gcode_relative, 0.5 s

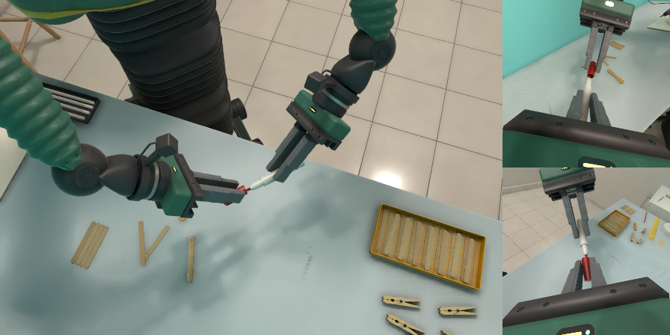R 610 -55 128, 26 72 -65, 93 0 38, 17. L 612 36 128, 25 -76 -60, -93 -1 -37, 16. Camera 813 -120 747, -34 17 -92, 46 89 -1

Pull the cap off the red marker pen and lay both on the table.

T1 G91 G1 X0.4 Y-19.7 Z0.0 A0.0 B0.2 C0.0 S0.0
T2 G91 G1 X0.0 Y0.0 Z0.0 A0.0 B0.0 C0.0 S0.0
